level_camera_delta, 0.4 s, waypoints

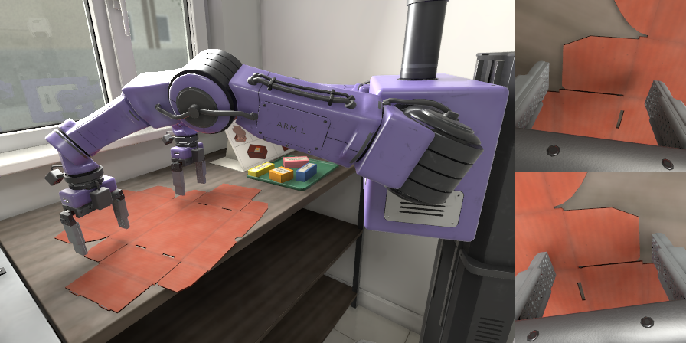R -214 343 837, -1 100 -4, 42 4 91, 94. L -351 342 569, 3 100 4, 49 -4 87, 94. Base. Camera 382, -2 35 94, 100 4 0

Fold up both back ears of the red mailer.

R499499500500499501500 L499501501501501501500 B500500499
